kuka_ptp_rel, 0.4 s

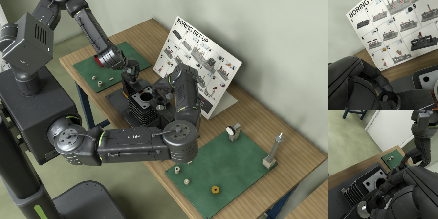R joints 103 46 -103 101 129 -64 -60, 464 -107 205, 1 -1 -100, -25 97 -1, 16, tips 13 25 105, 20 55 106, 5 53 105, -8 36 48, -19 35 43. L joints 125 24 -128 127 66 -71 129, 467 87 176, 5 -6 -100, -93 -37 -2, 14, tips 13 -23 104, 20 -47 105, 5 -53 105, -8 -36 47, -18 -35 43. Torso joints 707. Base. Camera -61 -804 1162, 40 51 -76, 79 -61 0

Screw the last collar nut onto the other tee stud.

R: PTP_REL {A1 0.06, A2 -0.06, A3 -0.28, A4 0.15, A5 -0.01, A6 0.30, A7 0.02}
R: GRIP(1.2)
R: SET_thumb({thumb_x -1.8, thumb_y -1.4, thumb_z 0.5})
R: SET_ring({ring_x -1.0, ring_y -0.1, ring_z -0.9})
L: PTP_REL {A1 0.01, A2 0.09, A3 -0.04, A4 0.04, A5 -0.05, A6 0.03, A7 -0.01}
L: GRIP(0.3)
